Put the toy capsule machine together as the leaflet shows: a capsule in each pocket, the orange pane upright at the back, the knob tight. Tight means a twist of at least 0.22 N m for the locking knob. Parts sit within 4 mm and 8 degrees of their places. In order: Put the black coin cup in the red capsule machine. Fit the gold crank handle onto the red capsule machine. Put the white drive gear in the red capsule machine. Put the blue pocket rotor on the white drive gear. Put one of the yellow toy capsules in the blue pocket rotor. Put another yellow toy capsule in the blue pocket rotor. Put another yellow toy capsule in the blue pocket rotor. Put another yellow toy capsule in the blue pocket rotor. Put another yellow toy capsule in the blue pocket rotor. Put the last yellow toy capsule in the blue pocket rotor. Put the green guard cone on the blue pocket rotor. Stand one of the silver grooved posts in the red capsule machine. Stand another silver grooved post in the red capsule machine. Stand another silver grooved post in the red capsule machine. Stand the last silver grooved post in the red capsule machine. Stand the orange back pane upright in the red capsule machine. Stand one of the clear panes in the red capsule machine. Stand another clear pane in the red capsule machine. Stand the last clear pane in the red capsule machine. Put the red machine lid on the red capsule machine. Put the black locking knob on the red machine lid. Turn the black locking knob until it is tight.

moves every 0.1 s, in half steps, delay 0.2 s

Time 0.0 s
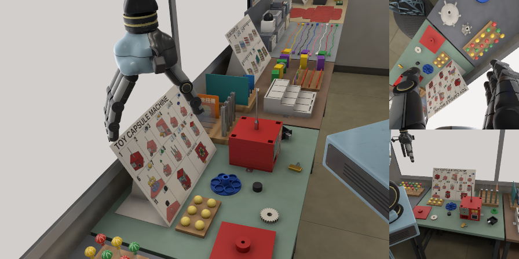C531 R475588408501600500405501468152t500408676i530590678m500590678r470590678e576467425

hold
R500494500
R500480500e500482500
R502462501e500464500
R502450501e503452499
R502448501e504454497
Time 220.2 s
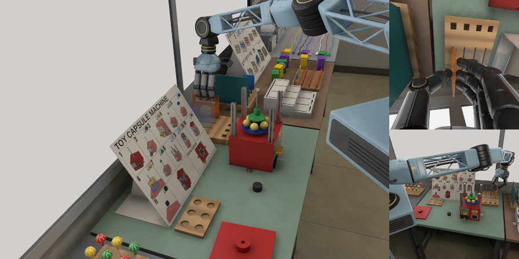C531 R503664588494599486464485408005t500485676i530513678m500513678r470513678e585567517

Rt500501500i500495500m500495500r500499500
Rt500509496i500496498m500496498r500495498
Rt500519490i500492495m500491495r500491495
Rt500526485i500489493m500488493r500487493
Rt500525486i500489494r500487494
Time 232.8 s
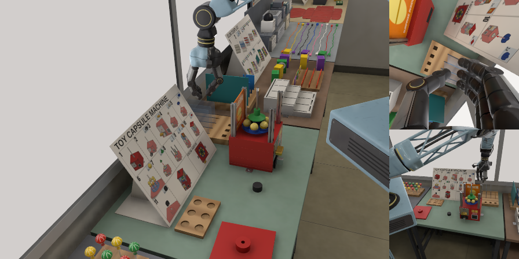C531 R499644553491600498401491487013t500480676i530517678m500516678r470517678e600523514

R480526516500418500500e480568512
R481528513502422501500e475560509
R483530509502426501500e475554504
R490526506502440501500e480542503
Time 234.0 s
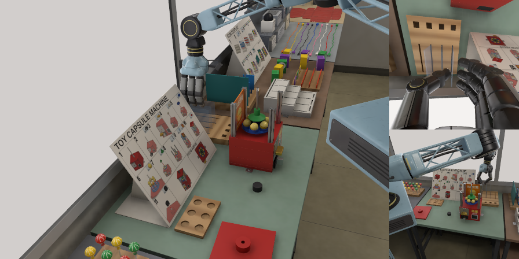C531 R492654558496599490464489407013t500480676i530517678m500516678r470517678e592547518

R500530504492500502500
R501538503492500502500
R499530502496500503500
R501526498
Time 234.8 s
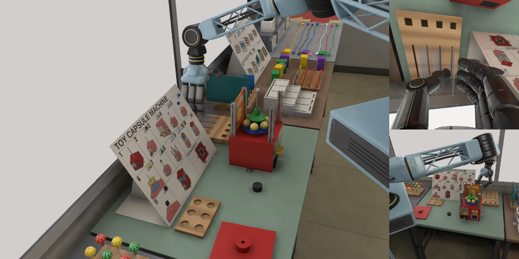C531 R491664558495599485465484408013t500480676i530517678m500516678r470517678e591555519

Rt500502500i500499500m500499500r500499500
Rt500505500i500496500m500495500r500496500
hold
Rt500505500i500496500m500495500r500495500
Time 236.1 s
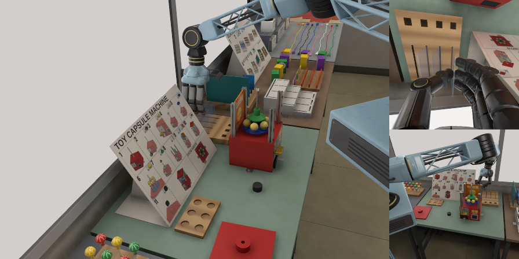C531 R491664558495599485465484408000t500488676i530510678m500509678r470509678e591555519

hold
R501480503
R502458501500502500500
R505438498500508500500e520464502
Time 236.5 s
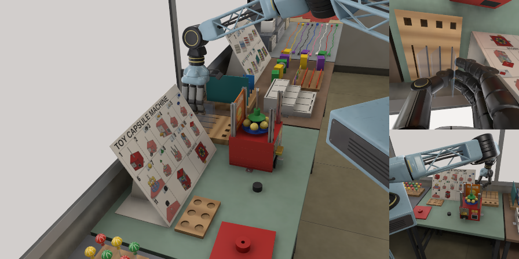C531 R491664558495599485465484408000t500489675i530509677m500509678r470509677e591555519

R512432495500516500500
R524420486499526497500
R536408477499534497500
R545402465499536497500e566408493
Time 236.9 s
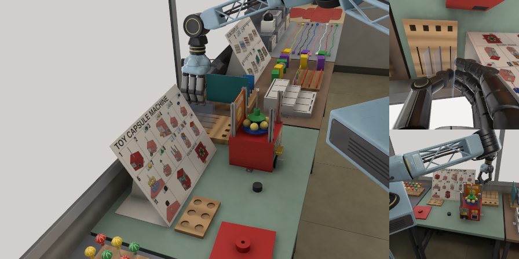C531 R493652558494599486457485411000t500489675i530509677m500509678r470509677e594548519

R550404464497536496500
R551408462497536498500
R550408459497536498500
R554408457497534496500
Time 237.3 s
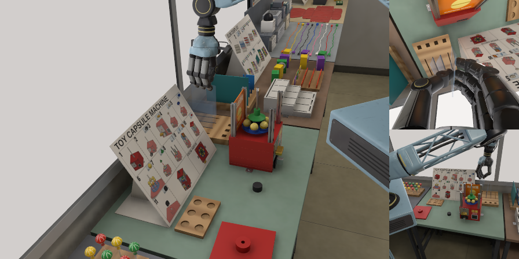C531 R502633551493599488436486425000t500489675i530509677m500509678r470509677e606530518

R556408458497534496500e558414466
R557414456495536497500
R559418455495538497500
R560424455497538498500
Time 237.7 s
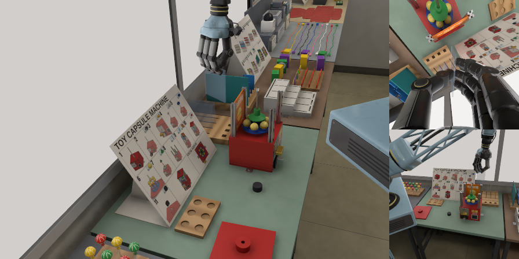C531 R513615543492599490419488443000t500489675i530509677m500509678r470509677e619509511

R559432453497538498500
R560444454495538497500
R560452455495538497500e548434447
R560464455495538497500e547440446
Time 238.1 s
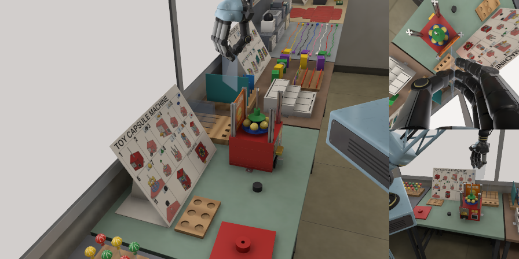C531 R526600533490599491406488467000t500489675i530509677m500509678r470509677e631492501

R560472454497538498500e541442443
R560486454497538498500
R560494454497538498500
R560502455497538498500
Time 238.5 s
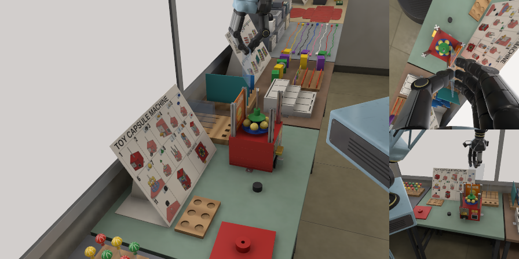C531 R538593524489599493401489494000t500489675i530509677m500509678r470509677e640478489

R559506457496538500500
R557512456496538500500
R555520460496536500500
R541532468497528498500
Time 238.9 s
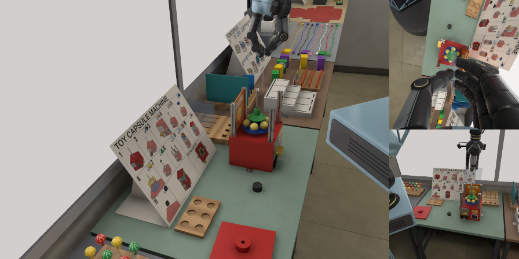C531 R550594515488599494403490521000t500489675i530509677m500509678r470509677e646467476

R527538481497518498500e502498497
R511528492498508499500e503506506
hold
hold
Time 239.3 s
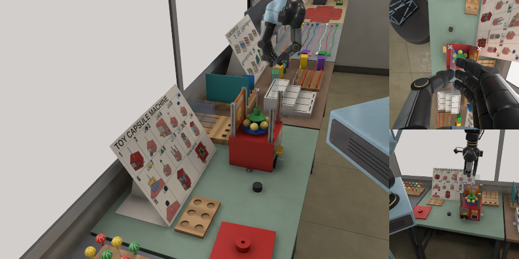C531 R558601509488599494408491539000t500489675i530509677m500509678r470509677e647463469

R498498499500500500500
hold
hold
hold
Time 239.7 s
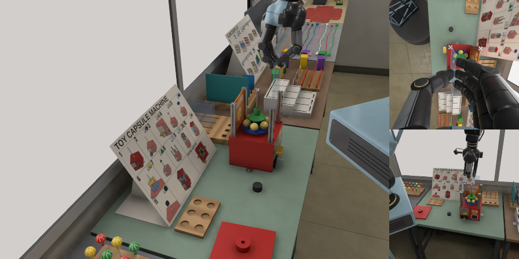C531 R558601509488599494408491539000t500489675i530509677m500509678r470509677e648463470

R500514500
R501528503502498501500
R503524506
R505508507
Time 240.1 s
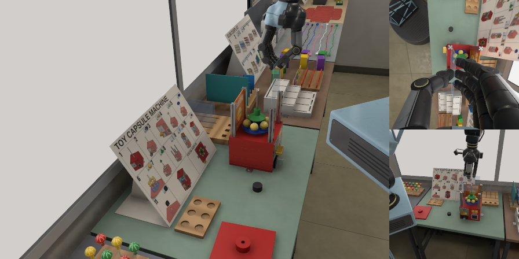C531 R558603509488599494408491539000t500489675i530509677m500509678r470509677e648464471

R507500504
R509500500
R510502503503500499500
R506502506504500497500
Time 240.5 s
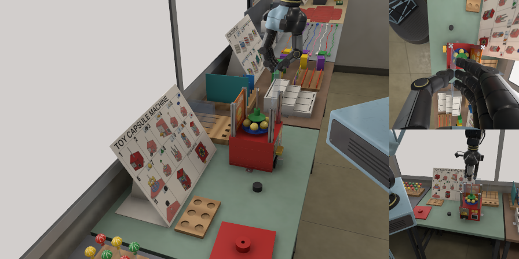C531 R559605510487599495408490538000t500489675i530509677m500509678r470509677e648465472

R499506497510500494500
R493508484516500493500
R491506479
R492502482506500497500
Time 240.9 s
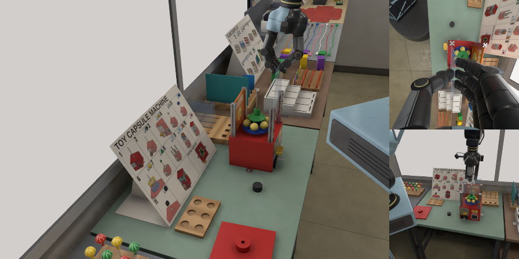C531 R560607511489599499408491538000t500489675i530509677m500509678r470509678e646463471

R494502494
R488502500
R490502501
R497506501
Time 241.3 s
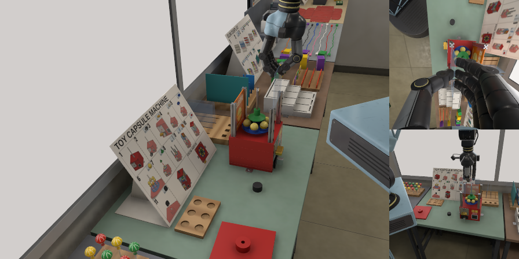C531 R558607508491600504408491537000t500489675i530509677m500509678r470509678e639460467

R504508497
R505510496
R504506497
hold
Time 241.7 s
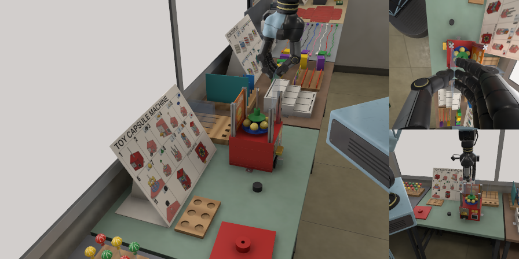C531 R558609508492600503408491537000t500489675i530509677m500509678r470509678e638460468

R502500501
hold
R500504500
R500522500
R500544500
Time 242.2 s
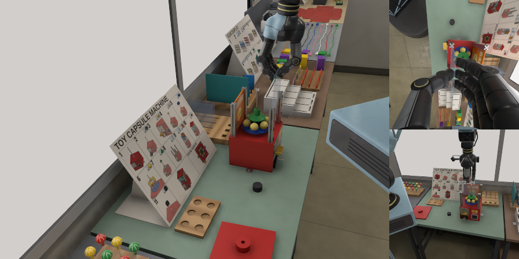C531 R558609508491600504408491537000t500489675i530509677m500509678r470509678e638460468

R500562500e480526539
R500570500502500501500e475530544
R501572498
R500568500
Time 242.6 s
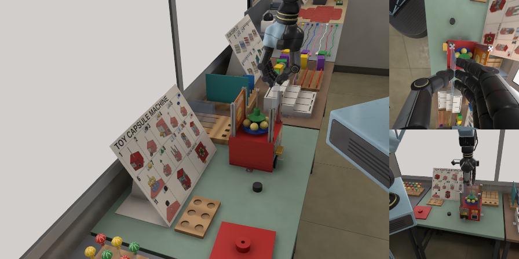C531 R558617508492600503408491537000t500489675i530509677m500509678r470509678e636464473

R500556500
R500540500
R501528498
R501520498t500518491i500490496m500490496r500490495
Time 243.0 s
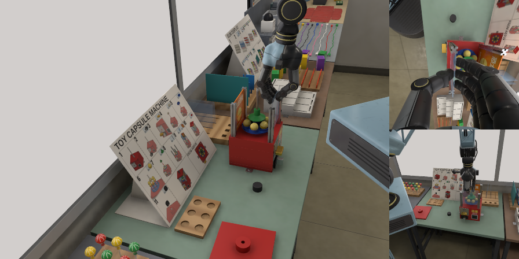C531 R558631508491600504408490537000t500489675i530509677m500509678r470509678e629470482

R500512500t500506498i500497499m500497499r500496499
R500504500t500499500i500501500m500501500r500501500
hold
Ri500501500m500501500r500501500
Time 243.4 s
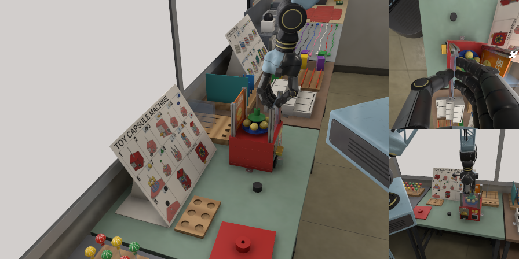C531 R558636508491600504408490537000t500488675i530510677m500509678r470509678e626472484

Rt500500499
Rt500498499i500503499m500503499r500503499
Rt500494500i500506500m500506500r500507500
Rt500493500r500506500
Rt500495501
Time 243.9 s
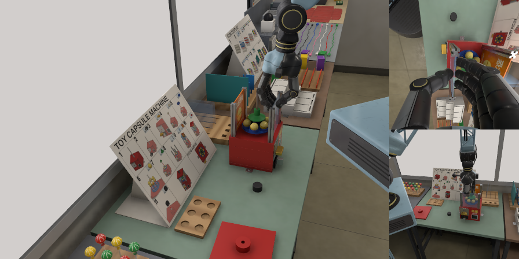C531 R558636508491600504408490537002t500486676i530512678m500511678r470511678e626472484

Rt500498500
hold
hold
R500472500
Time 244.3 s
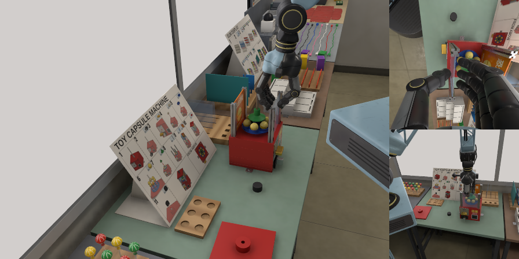C531 R558636508491600504408490537013t500480676i530517678m500517678r470517678e626472484

R499442502500498500500
R494426506500488500500e551478474
R489432512500476500500
R476452526498468499500
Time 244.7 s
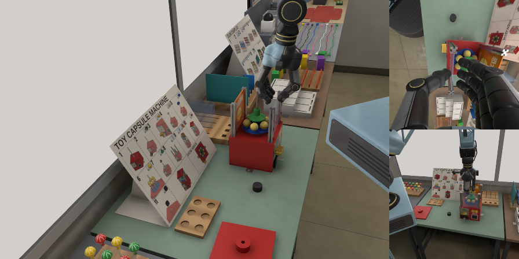C531 R558628508491600504407490536013t500481676i530517678m500517678r470517678e629469481

R464470535497462501500
R453490542497460501500
R452500549500460500500
R449508549500460500500
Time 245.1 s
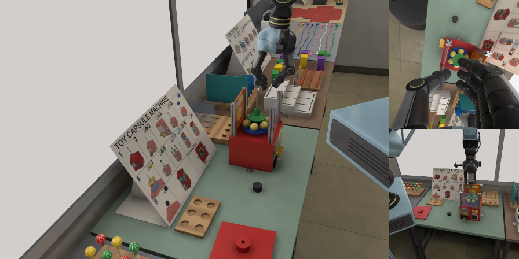C531 R552619513490600501401490514013t500481676i530517678m500517678r470517678e637470481

R448514551502460501500e493566561
R445520554502460501500
R445524556502462501500
R441526556502462501500
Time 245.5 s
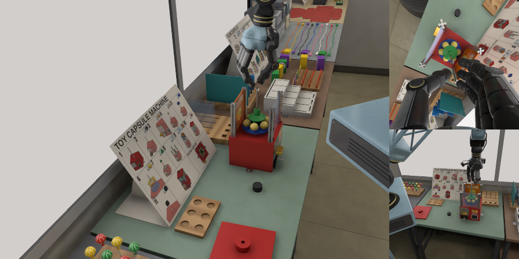C531 R542621524490600498402490485013t500481676i530517678m500517678r470517678e637482493

R441528556502460501500
R440532558502460501500
R440534558502462501500e460582546
R440534558502462501500
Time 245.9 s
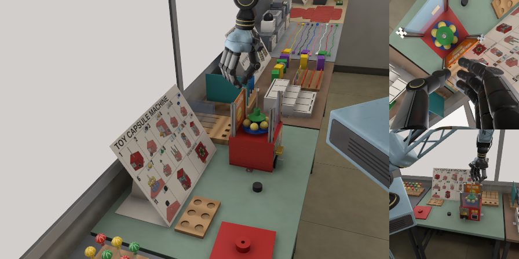C531 R530627535491599495410490458013t500481676i530517678m500517678r470517678e631497505

R440536558502462501500
R439538560502460501500
R437540559502460501500
R439542560502460501500
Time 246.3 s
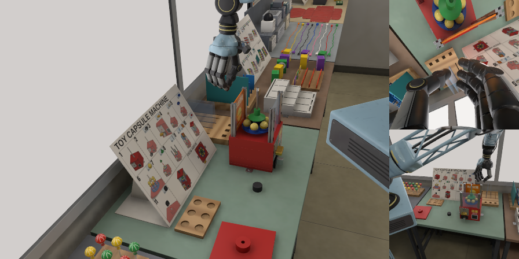C531 R517634547492599492425489435013t500481676i530517678m500517678r470517678e622515514

R440544558502462501500e430586518
R438550557504462500500e427588512
R440554553504462500500
R450558543503470502500
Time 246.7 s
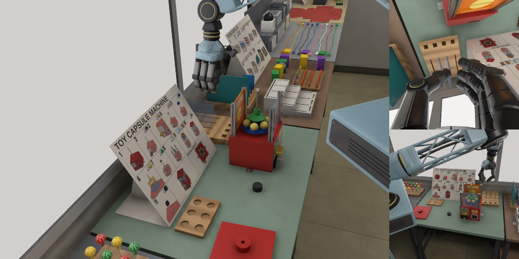C531 R505642559495599489446488417013t500481676i530517678m500517678r470517678e608532519

R463554530502478501500
R482536515
hold
hold
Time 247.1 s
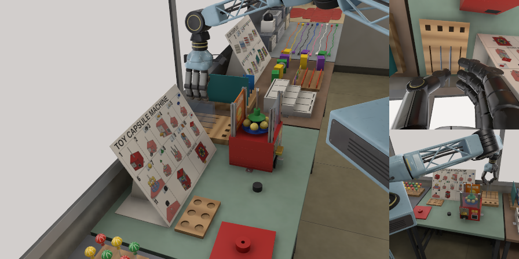C531 R495654567497599488464488407013t500481676i530517678m500517678r470517678e593549519

hold
R500500500502500501500
hold
hold
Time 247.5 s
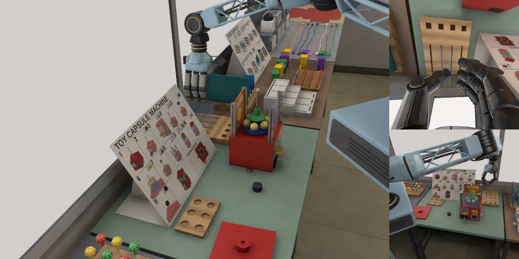C531 R495654567496599490464489407013t500481676i530517678m500517678r470517678e592550518

hold
R506500515489500503500
R509500528482502508500
R510502526484502507500
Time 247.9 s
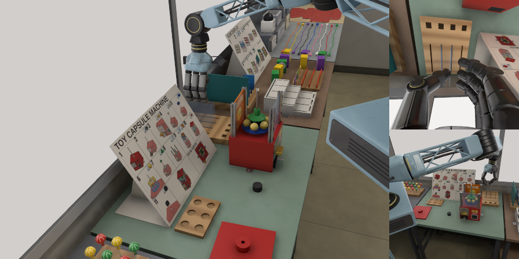C531 R495654567496599490464489407013t500481676i530517678m500517678r470517678e592550518

hold
hold
hold
R502502501
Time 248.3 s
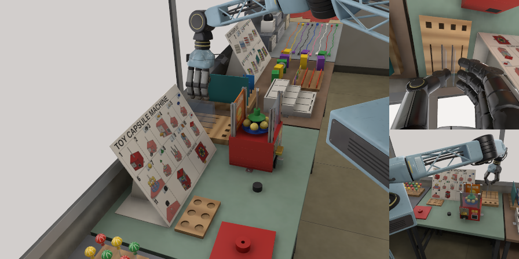C531 R496654571492598481464479409013t500481676i530517678m500517678r470517678e592556519

hold
hold
hold
R499514493
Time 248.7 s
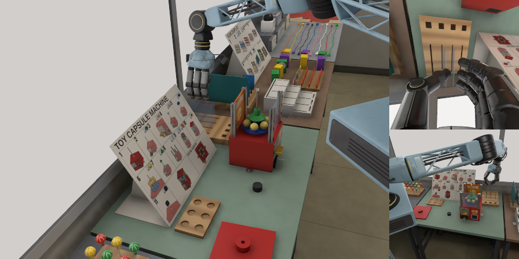C531 R496654571492598481464480409013t500481676i530517678m500517678r470517678e592556519

R498530487
R498536487
R497532494
R500528496
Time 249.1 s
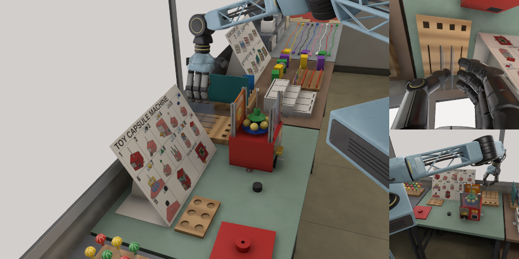C531 R496658569492598481464479409013t500481676i530517678m500517678r470517678e592557519

R499526497t500501500i500499500m500498500r500498500
R502518501t500504500i500496500m500495500r500495500
R503508504
Rt500503501i500496500m500495500r500495500
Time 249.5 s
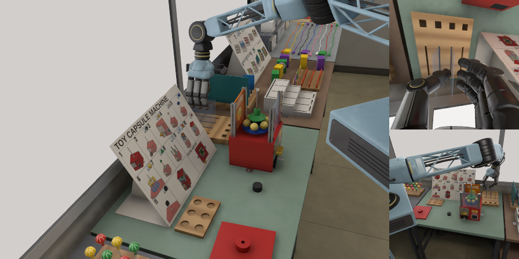C531 R496664568492598481464480409011t500482675i530517678m500516678r470516678e591560519

R503502504t500503501i500495500m500495500r500495500
Rt500503501m500495500r500495500
Rt500499501i500495500m500495500r500495500
Rt500499500i500498500m500499499r500499499
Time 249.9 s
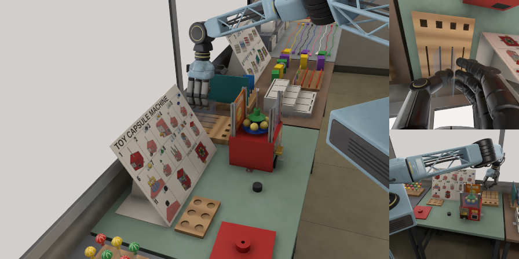C531 R496664569492598481464480409001t500487676i530512678m500511678r470511678e591560519

Rt500509496i500496498m500494497r500495497
R502498501t500520490i500492496m500490495r500490495
R501480503t500526486i500488494m500486494r500486494e501496503
R503456504m500486494e505480503
R511436501501500498500e516466504
R521428496e527450506
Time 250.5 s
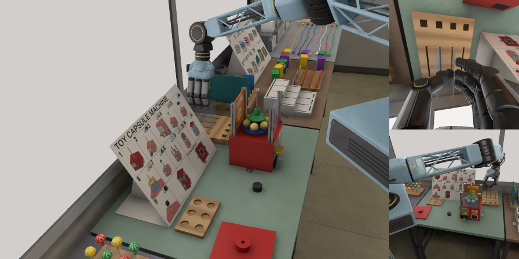C531 R496663569492598481464480409000t500489675i530509677m500509678r470509678e591560519

R538420485501500498500e549430507
R558414475500500496500e569418504
R570412468500500496500e580414501
R575416464500500496500e583416496
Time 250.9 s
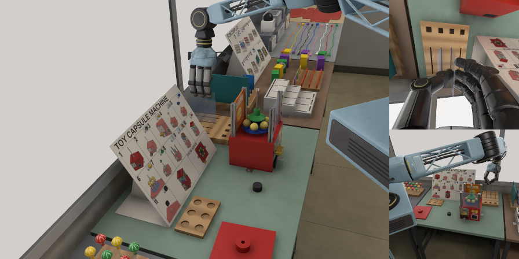C531 R500649568494598482464481409000t500489675i530509677m500509678r470509678e598550520

R579422462500500496500e581418491
R580422460498500495500e580422485
R579422457498500495500e578424480
R577422456498500495500e574424475
